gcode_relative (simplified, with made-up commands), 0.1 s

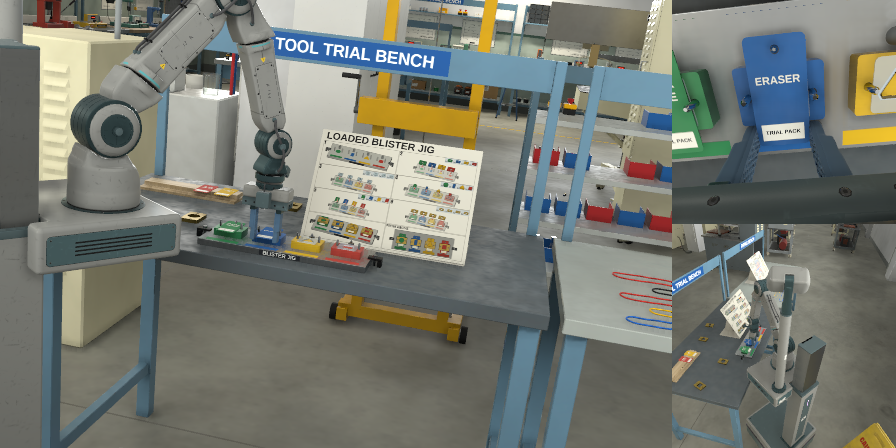R 450 -43 880, 0 0 -100, 57 -82 -1, 45. Base. Camera -677 -1470 1423, 66 70 -26, 74 -66 11

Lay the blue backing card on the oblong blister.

G91 G1 X0.0 Y0.0 Z0.0 A0.0 B0.0 C0.0 S54.9
